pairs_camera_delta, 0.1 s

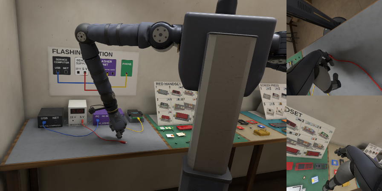R 478 -69 1232, -9 96 27, 18 -25 95, 96, tips 15 -12 123, 21 106 124, 4 106 125, -13 107 122, -28 104 102. L -152 207 1101, -14 66 74, -61 -64 47, 13, tips 17 -27 106, 18 -66 108, 6 -43 74, -10 -40 66, -21 -39 60. Base. Camera 1341, 8 -96 -27

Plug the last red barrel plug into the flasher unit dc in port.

R: position x=+0 y=+0 z=+0 | L: position x=+23 y=+1 z=-13 rotation rx=-1.0 ry=-23.1 rz=-14.4 grip=+1 thumb thumb_x=+0 thumb_y=+0 thumb_z=+0 index index_x=+0 index_y=+0 index_z=+0 middle middle_x=+0 middle_y=+0 middle_z=+0 ring ring_x=+0 ring_y=+0 ring_z=+0 little little_x=+1 little_y=+0 little_z=-1 | base forward=+0 left=+0 turn_left=+0.0
